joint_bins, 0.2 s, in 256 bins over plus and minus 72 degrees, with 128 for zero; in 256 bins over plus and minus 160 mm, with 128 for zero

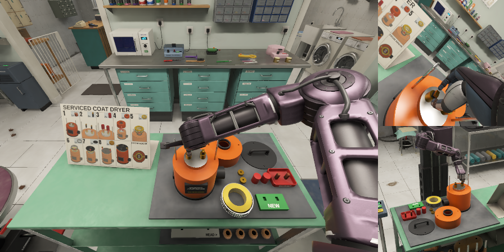R joints 107 26 -119 118 55 -71 107, 489 -37 220, 0 -1 -100, 100 -7 0, 13, tips 13 21 104, 13 57 105, 6 36 62, -8 34 55, -18 34 49. Torso joints 744. Base. Camera 136 -8 652, 75 -6 -66, -8 -100 0

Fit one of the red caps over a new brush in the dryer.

137 127 125 128 135 132 127 41 128 128 128 128 128 128 128 128 128 128 128 128 128 128 128 128 128 128 128
